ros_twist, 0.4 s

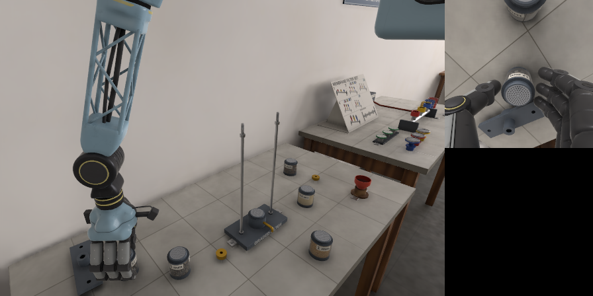R 638 332 51, 1 0 -100, -87 50 -1, 62, tips 0 -44 176, 30 41 178, 0 41 178, -30 41 178. Base. Camera 107 344 568, 79 -46 -42, -51 -86 -2

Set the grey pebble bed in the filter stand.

twist: {linear: {x: 0.000, y: 0.000, z: 0.000}, angular: {x: 0.00, y: 0.00, z: 0.00}}
gripper: {position: 0.048}
thumb: {thumb_x: 0.000, thumb_y: 0.007, thumb_z: 0.000}
index: {index_x: 0.000, index_y: -0.015, index_z: 0.000}
middle: {middle_x: 0.000, middle_y: -0.016, middle_z: 0.000}
ring: {ring_x: 0.000, ring_y: -0.015, ring_z: 0.000}
cmd_vel: {linear: {x: 0.000, y: 0.000}, angular: {z: 0.000}}
